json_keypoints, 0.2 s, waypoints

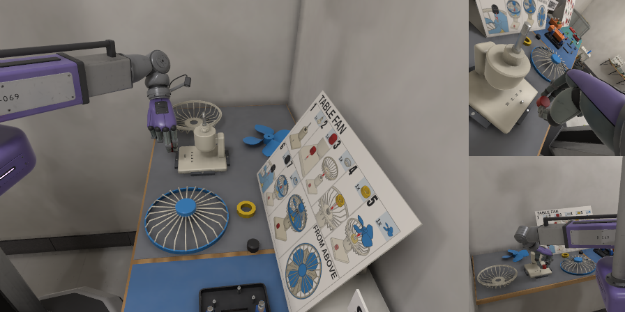R 350 438 72, 0 -1 -100, 49 -87 1, 17, tips 15 32 121, 23 65 123, 6 63 122, -8 29 64, -17 31 56. Camera 718 -220 596, -21 77 -61, 96 27 1
{"arm": {"points": [349.7, 439.2, 191.5, 341.0, 454.4, 71.4, 358.9, 422.3, 71.7], "thumb": [15.2, 32.2, 121.1], "index": [23.4, 65.3, 122.6], "middle": [5.5, 62.6, 121.9], "ring": [-7.8, 28.8, 64.2], "little": [-17.1, 31.4, 56.4]}}

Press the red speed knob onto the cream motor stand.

{"arm": {"points": [369.0, 457.8, 184.8, 363.5, 467.3, 64.8, 374.6, 448.4, 64.8], "thumb": [17.1, 49.4, 114.4], "index": [21.9, 54.9, 119.9], "middle": [5.4, 54.8, 118.5], "ring": [-8.0, 28.4, 63.4], "little": [-16.3, 30.2, 58.7]}}
